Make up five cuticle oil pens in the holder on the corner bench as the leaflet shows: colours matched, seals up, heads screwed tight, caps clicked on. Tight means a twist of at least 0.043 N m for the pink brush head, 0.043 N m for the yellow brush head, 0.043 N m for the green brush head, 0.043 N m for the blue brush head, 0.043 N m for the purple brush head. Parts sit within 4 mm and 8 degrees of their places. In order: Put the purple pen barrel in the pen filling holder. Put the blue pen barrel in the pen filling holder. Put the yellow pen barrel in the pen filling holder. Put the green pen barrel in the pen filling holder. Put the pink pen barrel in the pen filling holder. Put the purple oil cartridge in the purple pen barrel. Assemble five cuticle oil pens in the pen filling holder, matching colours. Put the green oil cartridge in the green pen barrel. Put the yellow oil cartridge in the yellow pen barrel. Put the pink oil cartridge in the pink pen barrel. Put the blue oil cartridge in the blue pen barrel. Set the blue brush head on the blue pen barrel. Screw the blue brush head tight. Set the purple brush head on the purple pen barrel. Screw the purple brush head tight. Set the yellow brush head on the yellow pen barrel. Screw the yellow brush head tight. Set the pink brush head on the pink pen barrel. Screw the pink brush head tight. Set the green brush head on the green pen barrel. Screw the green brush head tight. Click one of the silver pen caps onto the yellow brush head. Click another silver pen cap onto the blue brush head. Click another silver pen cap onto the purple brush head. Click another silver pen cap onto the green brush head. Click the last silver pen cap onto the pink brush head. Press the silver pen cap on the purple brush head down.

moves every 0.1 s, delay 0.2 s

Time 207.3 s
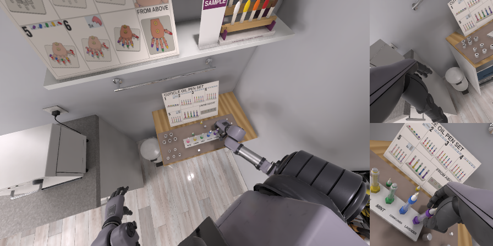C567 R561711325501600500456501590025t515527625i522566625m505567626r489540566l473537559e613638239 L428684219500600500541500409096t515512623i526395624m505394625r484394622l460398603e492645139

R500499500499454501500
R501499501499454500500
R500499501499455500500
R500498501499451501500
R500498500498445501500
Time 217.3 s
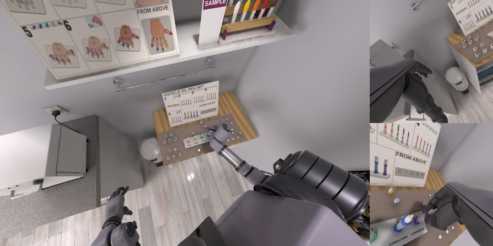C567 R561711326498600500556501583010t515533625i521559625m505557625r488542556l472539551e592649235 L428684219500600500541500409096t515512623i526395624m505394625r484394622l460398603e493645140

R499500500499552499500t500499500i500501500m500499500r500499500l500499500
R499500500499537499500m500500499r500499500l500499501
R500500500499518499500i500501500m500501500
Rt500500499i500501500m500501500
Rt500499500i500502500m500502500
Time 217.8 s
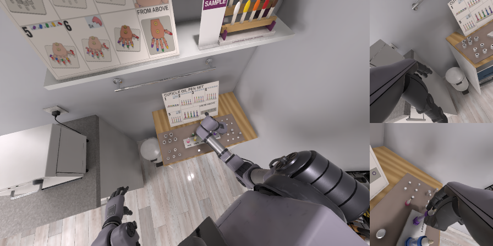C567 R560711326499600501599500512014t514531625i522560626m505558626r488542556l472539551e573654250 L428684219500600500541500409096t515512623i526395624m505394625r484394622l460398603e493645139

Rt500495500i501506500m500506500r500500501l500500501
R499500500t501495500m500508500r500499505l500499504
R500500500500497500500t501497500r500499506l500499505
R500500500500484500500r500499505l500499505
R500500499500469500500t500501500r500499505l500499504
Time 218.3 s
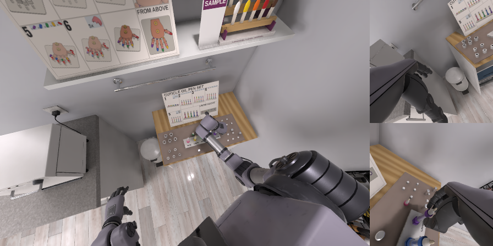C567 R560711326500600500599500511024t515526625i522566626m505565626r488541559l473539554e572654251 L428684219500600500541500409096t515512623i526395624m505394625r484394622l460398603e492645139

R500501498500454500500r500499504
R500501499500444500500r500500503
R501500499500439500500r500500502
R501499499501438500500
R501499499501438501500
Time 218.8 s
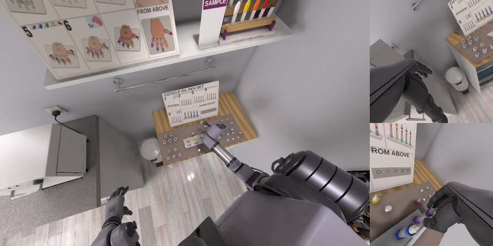C567 R560712326500600499567501574025t515527625i522567626m505567626r489540565l473537559e582652239 L428684219500600500541500409096t515512623i526395624m505394625r484394622l460398603e492645139

R501499499500438501500
R500499500500441501500
R500499500500442502500
R501499500500449502500
R501498501500452501500
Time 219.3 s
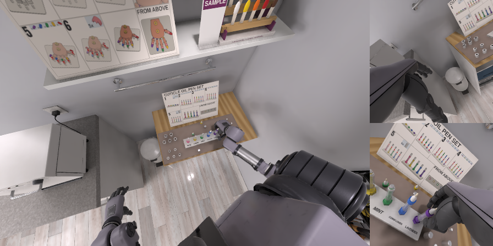C567 R560712325501600500463501593025t515527625i522567626m505567626r489540566l473537559e611639238 L429684219500600500541500409096t515512623i526395624m505394625r484394622l460398603e492645139

R500499501500454501500
R500499501499454501500
R501499501499454500500
R500498501499452500500
R499498500499447501500
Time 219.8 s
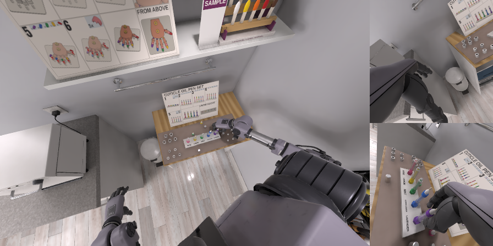C567 R561712326501600501405501532025t515527625i522567626m505567626r489540566l473537559e626626259 L428684219500600500541500409096t515512623i526395624m505394625r484394622l460398603e492645139

R499498500498446501500t500504500i500496500m500496500
R499498500498453501500t500505500i499494500m500494500
R500499500498468500500t500505500i499494500m500494500
R501500500499484500500t500505500i499493500m500494500
R500500500t500505500i499493500m500494500
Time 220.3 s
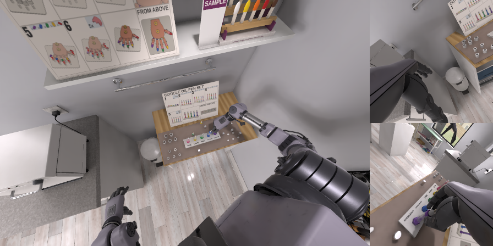C567 R561711326500600501414500449017t515531625i522562626m505563626r489540566l473537559e616629275 L428684219500600500541500409096t515512623i526395624m505394625r484394622l460398603e493645139

Rt500501499i500497499m500498499
Rt500507498i500497498m500497498r500500499
Rt501514495i500495497m500495496r500500497l500500498
R500500500500502500500t502518494i499492497m500493496
R500500500500514500500m500493497r500500497l500500497
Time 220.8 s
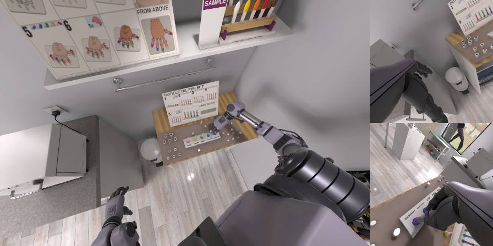C567 R561711326500600500419500442012t515532625i521558625m505559626r489540566l473537559e612631277 L428684219500600500541500409096t515512623i526395624m505394625r484394622l460398603e493645139

R501500500500536499500t502515495r500500497
R501500499500550500500l500500498
R501500499500553501500m500492497r500500497l500500498
R500500499501550501500
R499500499501548500500r500501497l500501498
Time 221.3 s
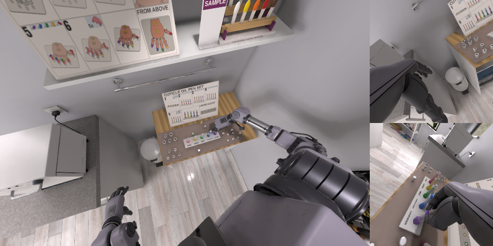C567 R561711326501600500400501492010t515534624i521559625m505559625r489540561l473537555e621625272 L429684219500600500541500409096t515512623i526395624m505394625r484394622l460398603e492645139

R498500499501546501500
R498500500501546501500
R499500500501547500500r500501498l500501498
R499500499501549500500
R499501499501553500500
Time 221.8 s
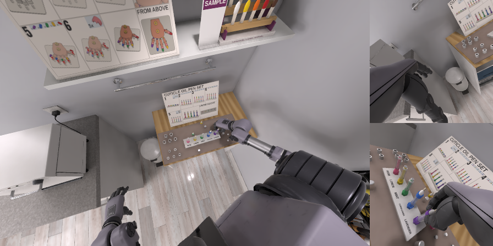C567 R561711326500600499429501570010t515533624i521558625m505559625r488541558l473538553e624629252 L428684219500600500541500409096t515512623i526395624m505394625r484394622l460398603e492645139

R499501500501558499500
R499500501501561499500r500501500l500501499
R499500501501562499500
R500500501500562499500
R500500500500559499500
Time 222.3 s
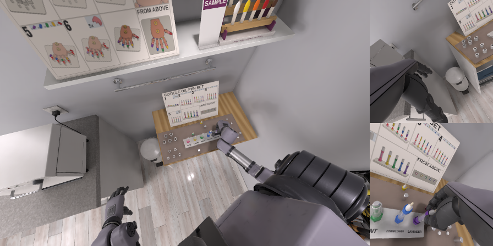C567 R561711326499600500523501597010t515533624i521558625m505559626r488542556l472540551e602644235 L428684219500600500541500409096t515512623i526395624m505394625r484394622l460398603e493645139

R499500499500542498500
R499500499499519498500
Rt505515495i500495498m500490495
hold
Rt505514496i500496499m500490496
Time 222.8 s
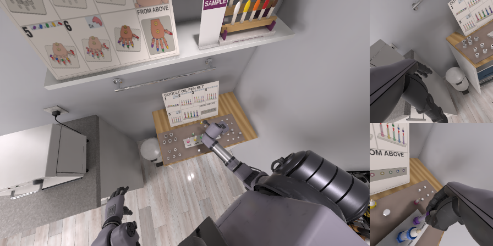C567 R560711326500600500581500559010t513534624i521556625m505561626r488543556l472540550e581652240 L428684219500600500541500409096t515512623i526395624m505394625r484394622l460398603e493645139

R500500499500500500500t502506499i500498500m500496499
R500500499500499500500t499500500i500499500m500500501
Rt500499500i500501500m500501500
R501500499500499500500
Rt501500499i500502499m500501499
Rt500499500i500503500m500502500
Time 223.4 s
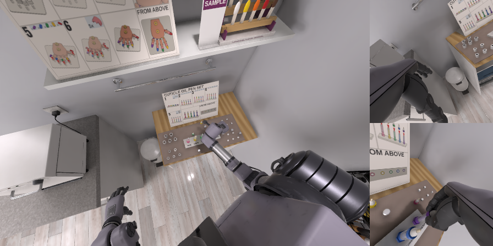C567 R560711326500600500580500560012t512532624i521556625m505562627r488543556l472540550e580652240 L428684219500600500541500409096t515512623i526395624m505394625r484394622l460398603e492645139

Rt501494500i501507500m500506500r500499501l500499501
Ri501508500m500505499r500499505l500499504
R500498501t502496500i501506500m500503499r500499505l501498507
R500491501500501500500t501499500r500499505l500499506
R499482500500502500500i500502501r500499505l500499504
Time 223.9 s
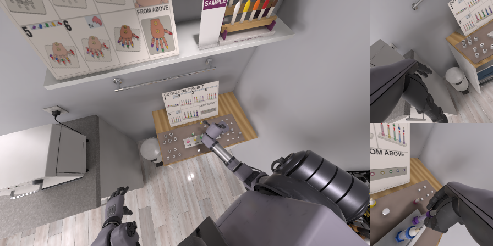C567 R561711326500600500580500561023t513527624i522563625m505567626r488542558l472539552e581652240 L428684219500600500541500409096t515512623i526395624m505394625r484394622l460398603e492645139

R499474500m500499500r500499504l500500502
R497472502t501501500r500499503l500500502
R488485512
R477501522
R471516526
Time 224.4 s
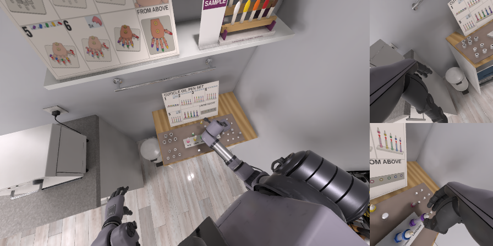C567 R560701326500600500581500559026t514526624i522567626m505567625r489540565l473538559e581652240 L428684219500600500541500409096t515512623i526395624m505394625r484394622l460398603e492645139

R470526526
R472531525
R473530525
R475529523501499500500
R478526519
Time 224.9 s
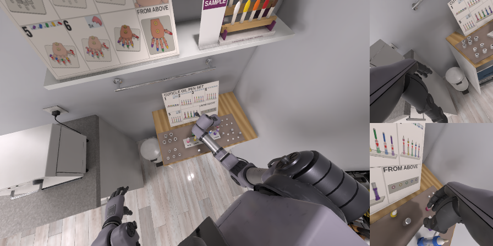C567 R546710339500600500581500559025t515527624i522567626m505567625r489540566l473538560e565654252 L428684219500600500541500409096t515512623i526395624m505394625r484394622l460398603e493645139

R484521514
R490513509
R495507505
R498502501500500501500
hold
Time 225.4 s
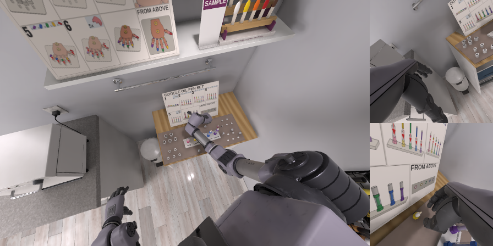C567 R536722348501600500580499560025t515527624i522567626m505567625r489540566l473538560e553652263 L428684219500600500541500409096t515512623i526395624m505394625r484394622l460398603e493645139

hold
hold
R500502501
R500508503
R499515505
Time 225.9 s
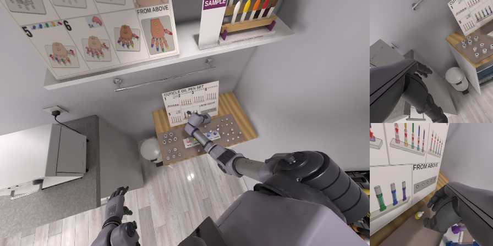C567 R536723348500600500580500560025t515527624i522567626m505567625r489540566l473538560e552651264 L428684219500600500541500409096t515512623i526395624m505394625r484394622l460398603e492645139

R498520505
R498521505t500501500i500497500m500498500
R499520503t500504500i499494500m500495500
R500516501m500495500
R500509500500499500500t500504500i499494500m500495500
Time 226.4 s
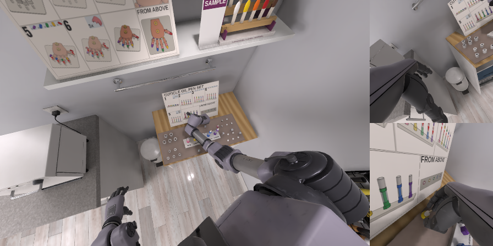C567 R535732350500600500580500560023t515527624i522566626m505566625r489540566l473538560e549650268 L428684219500600500541500409096t515512623i526395624m505394625r484394622l460398603e493645139

Rt500503500i499494500m500495500
R500500500500499500500t500503500m500495500
R500500500500499500500t500499500i500499499m500495500
Rm500494500
Rt500506499i499494499m500498499
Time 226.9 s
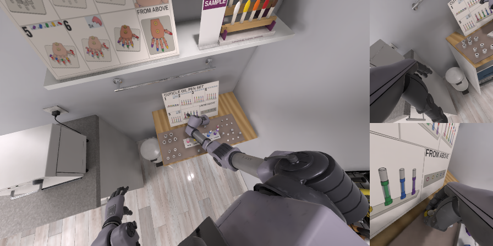C567 R535735351500600500579500561013t515531625i521559626m505558626r489540566l473538560e547649271 L428684219500600500541500409096t515512623i526395624m505394625r484394622l460398603e493645139

Rt501513496i499491498m500497497r500500498l500500497
Rt501511498i499493499m500499498r500500497
R500499500t502512497i499493498m500497498
R500492500m500496498r500500497l500500498
R500483500r500500497l500500498
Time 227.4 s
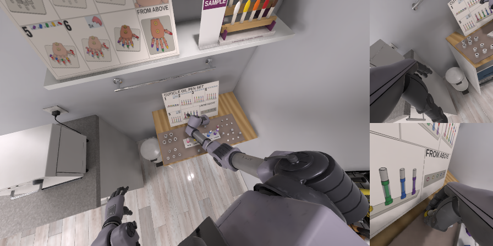C567 R535735351500600500579500561011t514531624i521558626m505557625r489540563l473538557e547649270 L428684219500600500541500409096t515512623i526395624m505394625r484394622l460398603e492645139

R500475500i499492497l500500498
R500471500t502512497r500500497l500500498
R500474500t502513496i499491497m500495498l500501498
R500481500t502515496r500501497l500501498
R500490500i499491497l500501498
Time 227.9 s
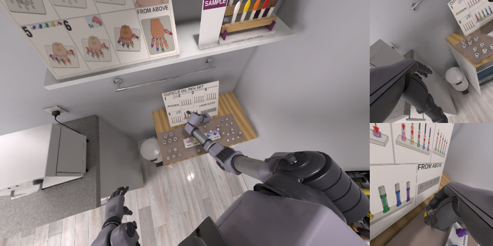C567 R535724351500600500579500561011t515531624i521558626m505557625r489540559l473538554e551651266 L428684219500600500541500409096t515512623i526395624m505394625r484394622l460398603e492645139

Rt502515495i499490496l500501498
Rr500501499
R500500500
B499500501
Rr500502499l500501500 B493501510
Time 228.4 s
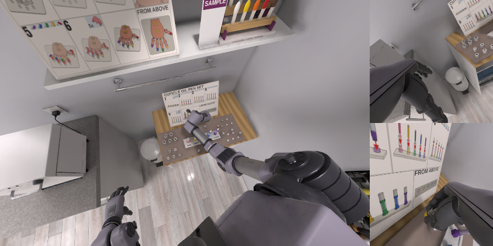C567 R535720351500600500579500561010t514532624i521558626m505557625r488541557l472540551e552651265 L428684219500600500541500409096t515512623i526395624m505394625r484394622l460398603e492645139

B481501527
B468501545
B459501557
B456501562
B458501560
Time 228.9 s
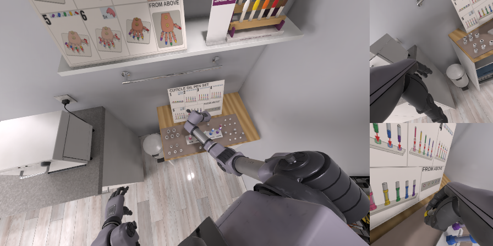C566 R533720351500600500578500563010t514532624i521558626m505557625r488543555l472541551e552651267 L430684217500600500543500410096t515512623i526395624m505394625r484394622l460398603e493645141

B465501550
B476501534
B490501514
hold
hold
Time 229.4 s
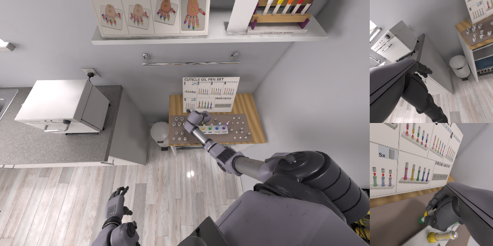C567 R532722354500600500579500561010t514532624i521558626m505557625r488543555l472541551e549653270 L426685223500600500541500409096t515512623i526395624m505394625r484394622l460398603e489647144

hold
hold
hold
hold
R500498500500490500500
R500495499500479500500t503514496i499489496
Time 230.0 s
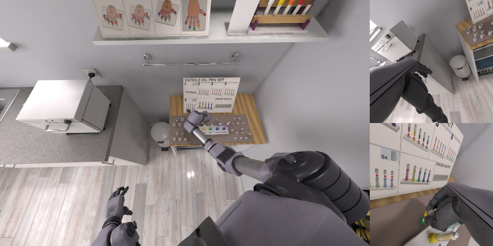C567 R533722355500600500580500561010t514532624i521558626m505557625r488543555l472541551e549653269 L425685224500600500540500409096t515512623i526395624m505394625r484394622l460398603e489647144

R501493498500467500500
R501491498500459500500
R501490497500453501500
R502490495500452501500
R502490494500450501500
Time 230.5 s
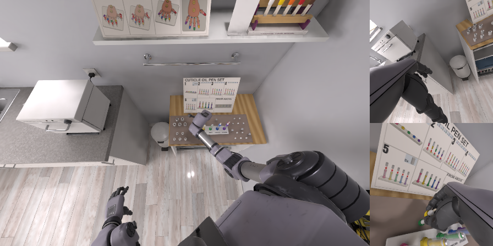C567 R534715352501600499545500589010t515532624i521558626m505557625r488543555l472541551e561651259 L427681222500600500541500409096t515512623i526395624m505394625r484394622l460398603e491643141

R502490494500451501500
R502491494500451501500
R501491493500450501500
R501491492500449501500
R502492492499450501500
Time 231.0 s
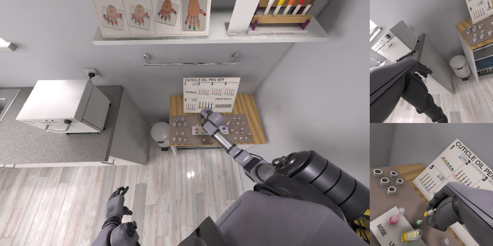C567 R535710349501600500459501591010t515532624i521558626m505557625r488543555l472541551e584648257 L427681222500600500541500409096t515512623i526395624m505394625r484394622l460398603e491643141

R502493492499450501500
R502493492499450501500
R502493491499451501500
R502493490498450501500
R502494490498450500500
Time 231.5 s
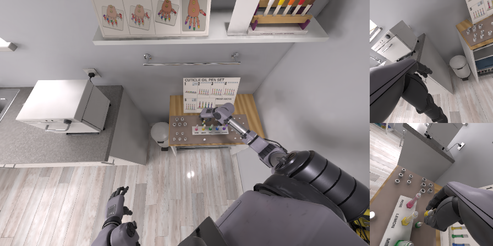C567 R536706345501600501403501523010t515532624i521558626m505557625r488543555l472541551e598639273 L427681222500600500541500409096t515512623i526395624m505394625r484394622l460398603e491643141

R501495491498451500500
R502496490498452500500m500496499
R501497490499455500500
R502500492499465499500
R501502495499476499500
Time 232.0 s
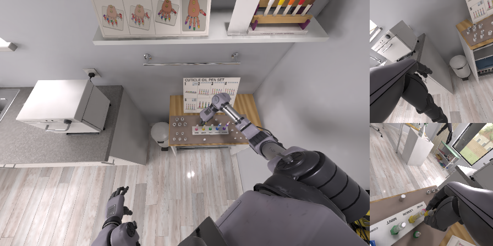C567 R537703340500600501421500439010t515532624i521558626m505557625r488543555l472541551e587638286 L427681222500600500541500409096t515512623i526395624m505394625r484394622l460398603e491643142

R500502498499487499500
hold
hold
hold
R500500500
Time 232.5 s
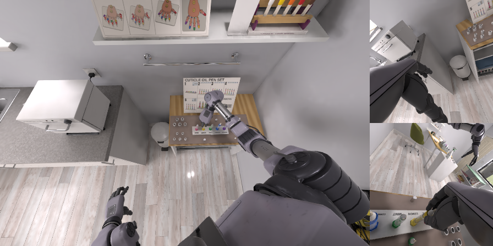C567 R537704337500600500450500414010t515532624i521558626m505557626r488543555l472541551e577640288 L427681222500600500541500409096t515512623i526395624m505394625r484394622l460398603e491643142

R501502499
R501504499
R501505500
R500505500
R500505500
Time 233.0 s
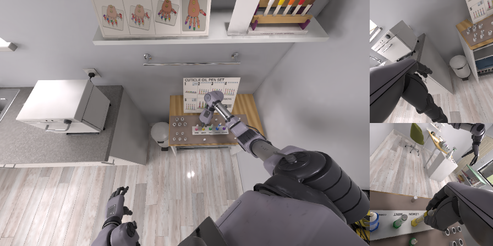C567 R538705337500600500450500414010t515532624i521558626m505557626r488543555l472541551e576640288 L427681222500600500541500409096t515512623i526395624m505394625r484394622l460398603e491643141

R499506500
R499506500
R500505500
hold
R500500500
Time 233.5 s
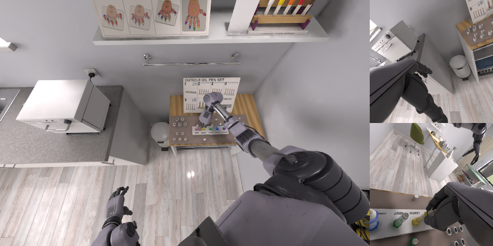C567 R537708337500600500450500414010t515532624i521558626m505557626r488543555l472541551e574640288 L427681222500600500541500409096t515512623i526395624m505394625r484394622l460398603e491643141

hold
hold
R501500500
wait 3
R500500500500515500500
R500501500500533500500t503515495i499488495
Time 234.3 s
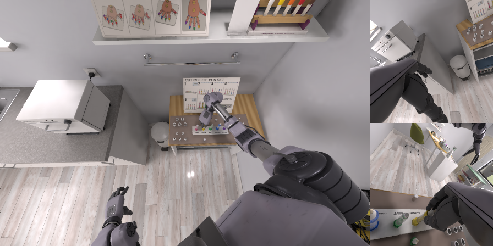C567 R537708337500600500450500414011t515532624i521557626m505557626r488543555l472541551e574640288 L427681222500600500541500409096t515512623i526395624m505394625r484394622l460398603e491643141

R502501500500548500500
R501501500500556500500
R500501499500560501500m500496498
R500501498501562501500
R500501498501561501500
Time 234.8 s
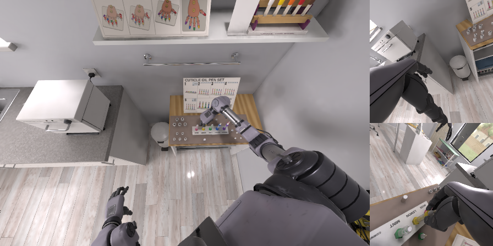C567 R538708338502600500409501459010t515531624i521557625m505556626r488543555l472541551e592639281 L427681222500600500541500409096t515512623i526395624m505394625r484394622l460398603e491643141

R499501498501559501500
R499501499501559501500
R499501499502559500500
R499501499502561500500
R498501499501561500500
